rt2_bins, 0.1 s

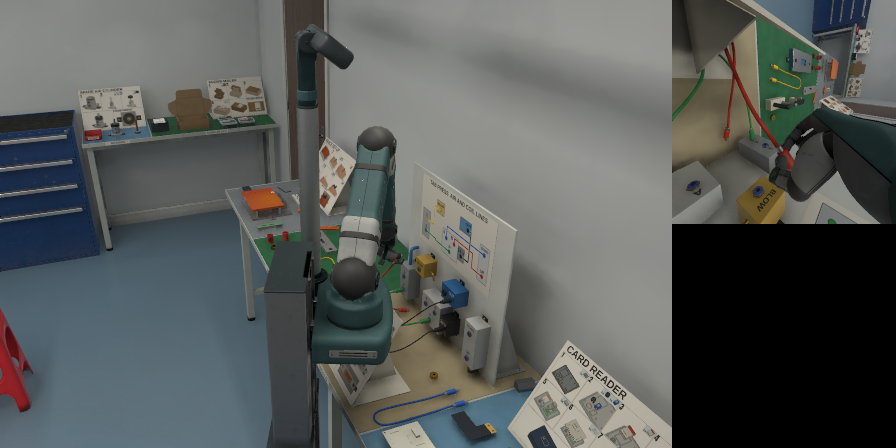R 202 510 1092, 64 25 -73, -60 75 -26, 2, tips 18 35 106, 19 58 107, 7 46 62. Base. Camera 61 -1189 2063, -4 90 -44, 100 4 0

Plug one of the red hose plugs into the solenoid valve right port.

0 133 121 117 112 130 129 255 128 128 128 128 128 128 128 128 128 128 128 128
